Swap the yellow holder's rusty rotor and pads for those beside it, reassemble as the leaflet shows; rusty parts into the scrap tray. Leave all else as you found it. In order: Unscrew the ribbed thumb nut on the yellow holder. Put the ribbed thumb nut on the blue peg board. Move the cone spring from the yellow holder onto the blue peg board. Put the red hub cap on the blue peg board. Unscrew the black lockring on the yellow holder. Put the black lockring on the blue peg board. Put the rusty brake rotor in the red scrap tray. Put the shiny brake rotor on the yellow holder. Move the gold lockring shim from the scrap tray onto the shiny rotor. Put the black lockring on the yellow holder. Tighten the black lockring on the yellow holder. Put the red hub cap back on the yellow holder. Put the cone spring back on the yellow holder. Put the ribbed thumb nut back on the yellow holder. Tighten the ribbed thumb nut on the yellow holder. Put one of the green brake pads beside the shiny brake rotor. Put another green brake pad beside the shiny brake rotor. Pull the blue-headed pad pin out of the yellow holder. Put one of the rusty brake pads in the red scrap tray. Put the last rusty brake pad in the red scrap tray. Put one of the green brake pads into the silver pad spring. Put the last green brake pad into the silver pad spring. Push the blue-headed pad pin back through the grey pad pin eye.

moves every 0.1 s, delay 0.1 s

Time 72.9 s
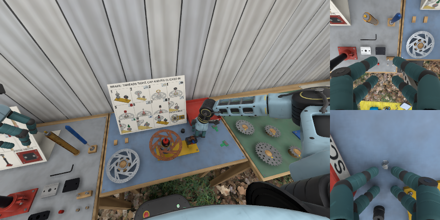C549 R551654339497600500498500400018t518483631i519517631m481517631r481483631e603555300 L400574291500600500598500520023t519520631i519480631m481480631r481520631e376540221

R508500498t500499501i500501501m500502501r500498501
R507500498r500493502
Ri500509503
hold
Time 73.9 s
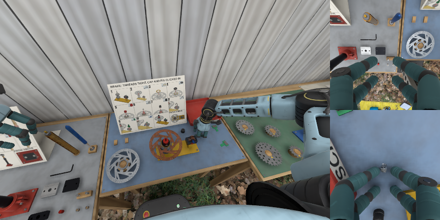C549 R554654339497600500497500400016t518484631i519516631m481516631r481484631e604555299 L400574291500600500598500520023t519520631i519480631m481480631r481520631e376540221

Rt500505500i500496500m500494500r500505500
Rt500505500i500496500m500495500r500504500
Rt500505500i500496500m500494500r500505500
Rt500499500i500501500m500495500r500505500
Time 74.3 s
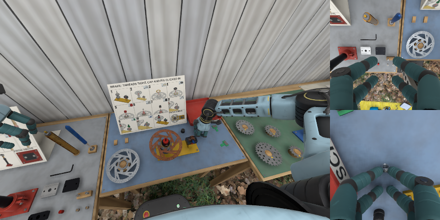C549 R554654339497600501498500400006t518490631i519512631m481509631r481490631e604555299 L400574291500600500598500520023t519520631i519480631m481480631r481520631e376540221

R501501499
Rt500502499i500497499m500498499r500501499
hold
hold
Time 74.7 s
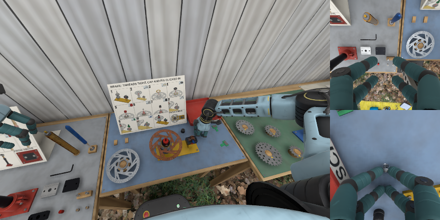C549 R554654339497600500498500400006t518490631i519512631m481506632r481492631e604555299 L400574291500600500598500520023t519520631i519480631m481480631r481520631e376540221

hold
R501499499
R501497499500500501500
R501494499500500506500
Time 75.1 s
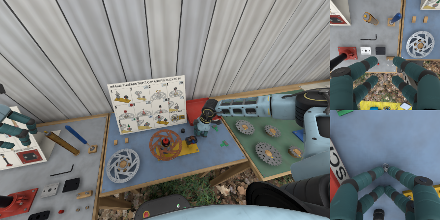C549 R554653339497600500497500400005t518491631i519512631m481506631r481492631e605555299 L400574291500600500598500520023t519520631i519480631m481480631r481520631e376540221

R502491499500500512500
R503490498500500520500
R505491497500500527500
R507493497500500532500
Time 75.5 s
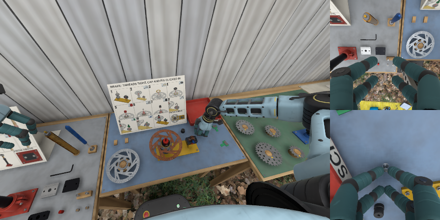C549 R554651339486599500498500400005t518491631i519512631m481506631r481492631e609555294 L400574290500600500598500520023t519520631i519480631m481480631r481520631e376540221

R508495499501500534500
R508496500501501535500t500501500
R509498501502501535500
R509499501502501534500
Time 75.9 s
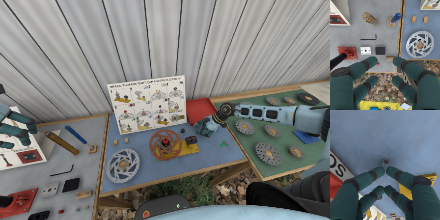C549 R555649338453588500498499400001t518493631i519509631m481506631r481492631e616558285 L400574291500600500598500520023t519520631i519480631m481480631r481520631e376540221

R508501501502501533500
R507502501502501527500
R504504501502501518500
R503505500
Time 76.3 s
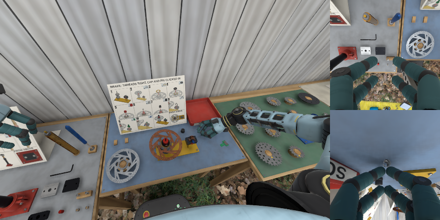C549 R556649338425566501498499400000t518493631i519509631m481506631r481492631e617564282 L400574291500600500598500520023t519520631i519480631m481480631r481520631e376540221

R503505499
hold
hold
R501500499
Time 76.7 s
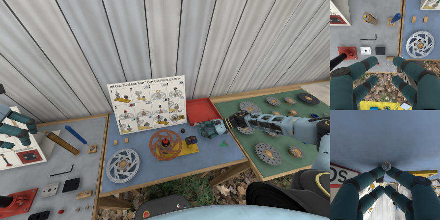C549 R557651339420560502498500400000t518493631i519509631m481506631r481492631e616566282 L400574291500600500598500520023t519520631i519480631m481480631r481520631e376540221

hold
hold
R500495499500500498500t500499500i500501500m500500499r500501500
R499490499500500496500t500495500i500504500m500505500r500496500
R498488499499501489500t500491500i500507500m500510500r500492500
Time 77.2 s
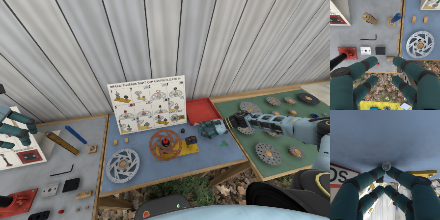C549 R558650338421561502498500400001t518493631i519509630m481506631r481491631e616566282 L400574291500600500598500520023t519520631i519480631m481480631r481520631e376540221

R498490499499503482500t500490500i500508500m500511500r500491500
R498492499499504476500m500509500
R498495499499505472500
R498497500498506470500e498482508
